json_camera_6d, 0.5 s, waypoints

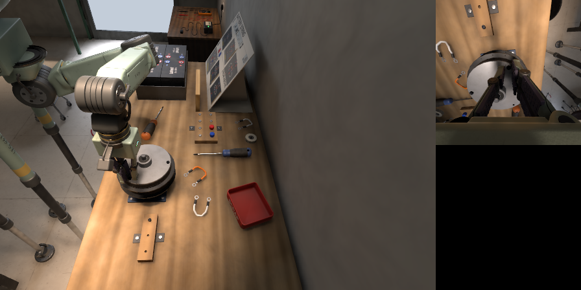R -232 74 619, -7 68 73, -100 -9 0, 14. Camera 636, 7 -68 -73
{"arm": {"position": [-0.232, 0.074, 0.619], "rotation": [-0.065, 0.728, -0.683, -0.996, -0.093, -0.005], "gripper": 0.014}}

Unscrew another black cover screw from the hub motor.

{"arm": {"position": [-0.227, 0.078, 0.617], "rotation": [-0.952, 0.178, -0.248, -0.299, -0.711, 0.637], "gripper": 0.014}}
